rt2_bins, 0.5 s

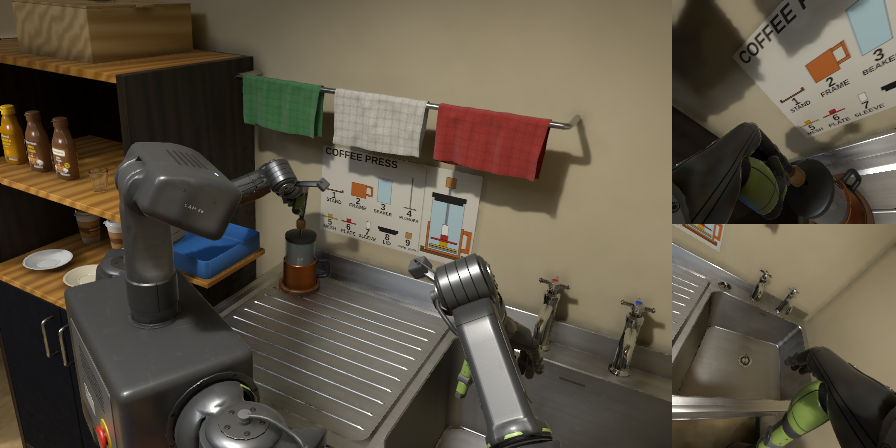R 438 -242 287, 0 0 -100, 100 0 0, 96, tips 15 -12 123, 21 106 124, 4 106 125, -13 107 122, -28 104 102. L 603 556 223, 19 18 -96, -69 -67 -26, 0, tips 21 -44 80, 17 -48 125, 6 -44 75, -10 -40 66, -22 -38 60. Base. Camera -174 -671 832, 54 74 -40, 82 -57 4

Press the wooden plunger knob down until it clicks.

0 128 128 128 128 128 128 0 128 128 128 128 128 128 128 128 128 128 128 128 128 128 128 127 128 122 128 128 128 255 128 128 128 128 128 128 128 128 128 128 128 128 128 128 128 128 128 128
